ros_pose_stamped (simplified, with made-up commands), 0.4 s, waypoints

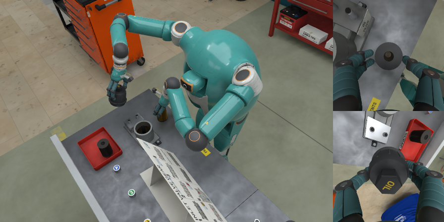R 458 -203 211, 33 3 -94, 86 40 32, 71, tips 0 -45 145, 12 43 146, -12 43 146. L 294 -80 79, 16 -35 -92, -91 -42 0, 63, tips 0 39 145, 12 -41 147, -12 -40 146. Base. Camera 716 828 1202, -29 -59 -75, -83 55 -11
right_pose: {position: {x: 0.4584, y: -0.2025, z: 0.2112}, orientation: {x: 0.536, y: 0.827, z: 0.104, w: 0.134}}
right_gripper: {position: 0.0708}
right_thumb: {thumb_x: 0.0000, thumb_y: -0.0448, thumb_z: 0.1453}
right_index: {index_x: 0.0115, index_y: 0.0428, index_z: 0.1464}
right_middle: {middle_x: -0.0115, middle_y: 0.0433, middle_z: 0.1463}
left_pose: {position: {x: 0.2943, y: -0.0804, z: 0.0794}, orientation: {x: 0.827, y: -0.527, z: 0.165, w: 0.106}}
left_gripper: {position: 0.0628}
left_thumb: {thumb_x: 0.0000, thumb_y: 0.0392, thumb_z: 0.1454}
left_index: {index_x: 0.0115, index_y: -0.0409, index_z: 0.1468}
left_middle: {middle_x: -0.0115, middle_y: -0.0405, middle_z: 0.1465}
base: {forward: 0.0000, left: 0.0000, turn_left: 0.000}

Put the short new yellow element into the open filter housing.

right_pose: {position: {x: 0.4582, y: -0.2025, z: 0.2117}, orientation: {x: 0.536, y: 0.827, z: 0.104, w: 0.134}}
right_gripper: {position: 0.0559}
right_thumb: {thumb_x: 0.0000, thumb_y: -0.0117, thumb_z: 0.1375}
right_index: {index_x: 0.0115, index_y: 0.0167, index_z: 0.1418}
right_middle: {middle_x: -0.0115, middle_y: 0.0172, middle_z: 0.1417}
left_pose: {position: {x: 0.2964, y: -0.0840, z: 0.0675}, orientation: {x: 0.827, y: -0.527, z: 0.166, w: 0.106}}
left_gripper: {position: 0.0702}
left_thumb: {thumb_x: 0.0000, thumb_y: 0.0446, thumb_z: 0.1453}
left_index: {index_x: 0.0115, index_y: -0.0438, index_z: 0.1467}
left_middle: {middle_x: -0.0115, middle_y: -0.0434, middle_z: 0.1465}
base: {forward: -0.0001, left: 0.0001, turn_left: 0.000}
